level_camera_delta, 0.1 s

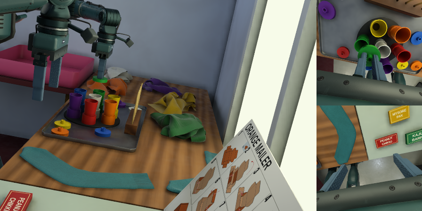R -200 259 908, 0 100 0, -4 0 -100, 110. L -148 353 1540, 0 100 0, -2 0 -100, 14. Base. Camera 1292, 5 27 96, 98 -18 0

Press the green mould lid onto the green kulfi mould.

R500500500 L502505520500500500486 B500500500
